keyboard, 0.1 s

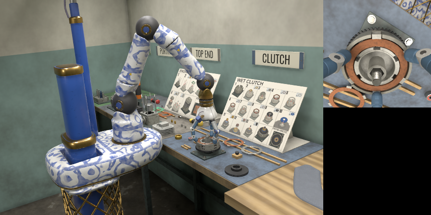R 163 506 1271, -1 100 0, -52 0 86, 83, tips 0 -48 146, 43 25 147, -44 25 146. Base. Camera 580, -2 27 96, 100 8 0

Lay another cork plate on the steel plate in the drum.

> f2 x15
